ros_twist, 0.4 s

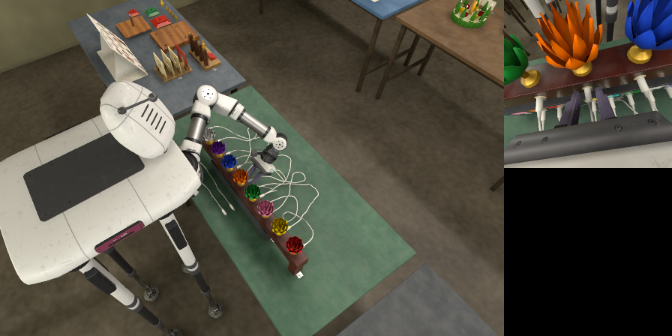R 528 -13 934, -70 1 -71, 2 100 0, 29. Base. Camera 63 -723 2248, 32 47 -82, 81 -58 -2

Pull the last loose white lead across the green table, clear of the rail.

twist: {linear: {x: 0.027, y: 0.000, z: 0.016}, angular: {x: -0.02, y: -0.02, z: 0.02}}
gripper: {position: 0.029}
cmd_vel: {linear: {x: 0.000, y: 0.000}, angular: {z: 0.000}}
